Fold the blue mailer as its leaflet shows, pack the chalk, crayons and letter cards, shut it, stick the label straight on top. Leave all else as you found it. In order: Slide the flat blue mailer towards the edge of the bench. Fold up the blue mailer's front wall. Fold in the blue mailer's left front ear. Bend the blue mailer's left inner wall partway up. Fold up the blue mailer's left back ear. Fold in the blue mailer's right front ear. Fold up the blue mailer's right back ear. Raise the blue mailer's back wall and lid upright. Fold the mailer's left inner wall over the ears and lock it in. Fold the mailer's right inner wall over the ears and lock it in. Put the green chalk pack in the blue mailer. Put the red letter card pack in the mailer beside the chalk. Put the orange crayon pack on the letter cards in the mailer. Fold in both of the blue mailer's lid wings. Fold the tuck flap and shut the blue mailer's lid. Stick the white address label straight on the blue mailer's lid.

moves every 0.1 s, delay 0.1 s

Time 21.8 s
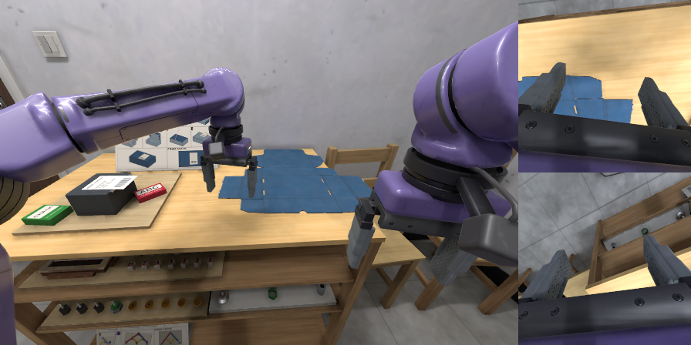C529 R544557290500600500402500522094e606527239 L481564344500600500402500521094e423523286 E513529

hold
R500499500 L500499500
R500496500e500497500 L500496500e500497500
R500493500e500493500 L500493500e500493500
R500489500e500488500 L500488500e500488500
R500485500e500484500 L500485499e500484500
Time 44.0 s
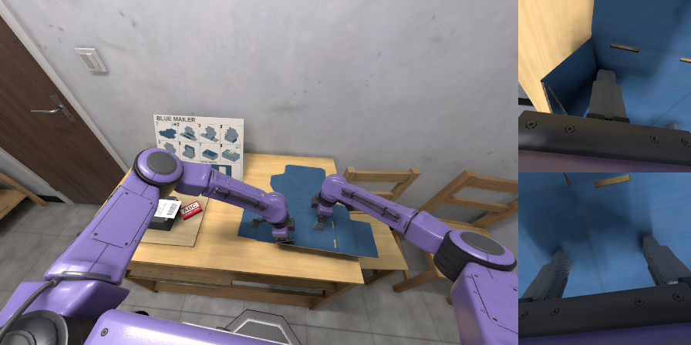C548 R559679349492600501485500401094e603596281 L527676323529596495515500599000e445574318 E509548

L493500510498493500500e493502501
L483499523496487501500e484502501
L475497530495478501500e479496501
L470495529496472502500e481485500
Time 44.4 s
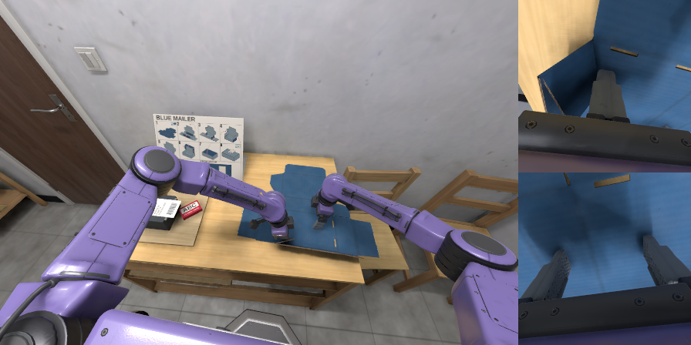C548 R559678349492600501485500401094e603595280 L524675327529596496505503600000e442573318 E509548

L466495524496466504500e485478499
L462496521496463506500e489474498
L458496518495461507500e490476498
L454497517495460508500e489476497
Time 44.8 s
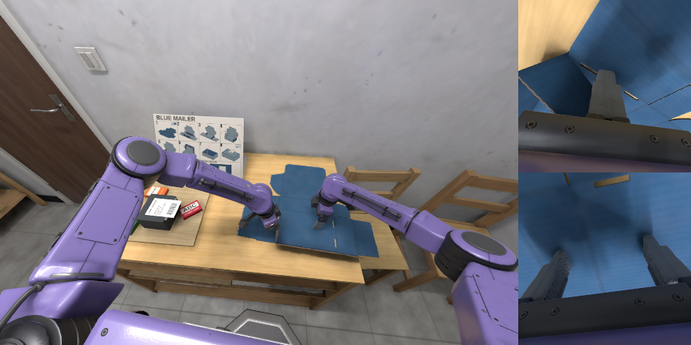C548 R559679349492600501485500401094e603595280 L509673336523597503458507590000e436564317 E509548

L451499516494460508500e489480497
L451502515494461509500e491485497
L451503515494461509500
L452505514494461509500
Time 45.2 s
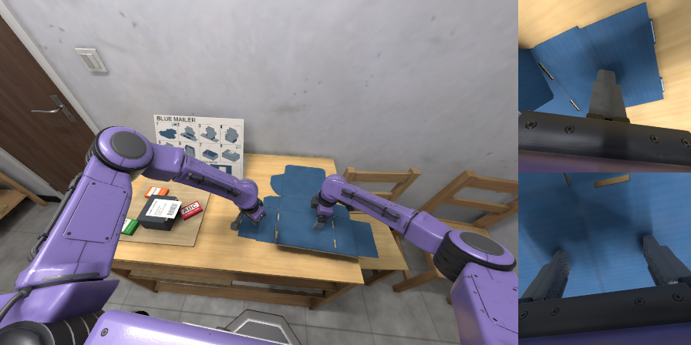C548 R559679349492600501485500401094e603596280 L494674341513599505423507563000e433560317 E509548

L454510514494461508500
L459514513494463508500e496504500
L472513509496475505500e498506501
L487507505498488503500e499505501
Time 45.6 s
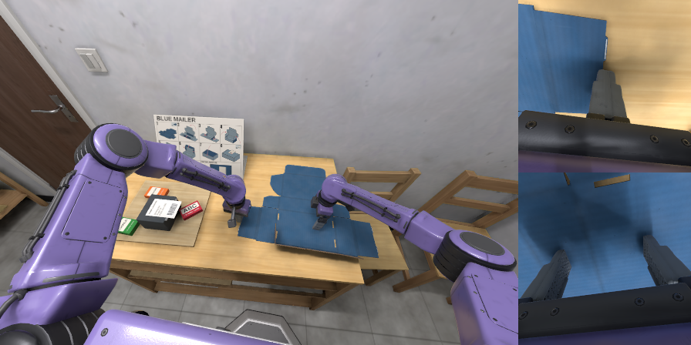C548 R559679349492600501485500401094e603596280 L477677345501600501402501520000e431558316 E509548

R501511498 L498502501499497501500e500500500
L501501501
hold
L501502502
